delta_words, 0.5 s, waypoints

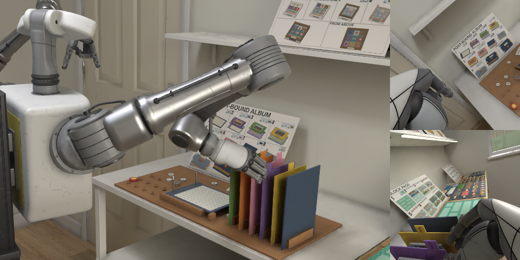R 186 474 1365, 59 64 49, 67 -5 -74, 14, tips 16 36 135, 25 65 135, 6 66 135, -11 65 131. L -397 269 1868, 0 100 0, -84 0 -55, 73, tips 9 10 133, 17 -111 135, 7 -47 81, -11 -43 72. Base. Camera 697, 1 26 97, 100 -3 0

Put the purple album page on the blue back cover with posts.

R right 26 down 27 away 20 cw 1 close 1t500500501i500500500m500500500r500500500 L right 0t500500500i500498500m500500500r500500501 B500500500
